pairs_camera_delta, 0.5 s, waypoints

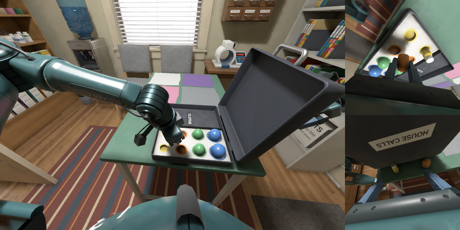R 400 4 433, -77 43 47, 11 -64 76, 110. L 13 78 425, 27 51 82, -43 -70 58, 29. Base. Head 6 40. Camera 420, 0 -76 -65

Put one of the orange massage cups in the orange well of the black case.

R: position x=+0 y=+0 z=+0 | L: position x=+11 y=+1 z=-8 rotation rx=+3.6 ry=+10.0 rz=-16.2 grip=-2 | base forward=+0 left=+0 turn_left=+0.0
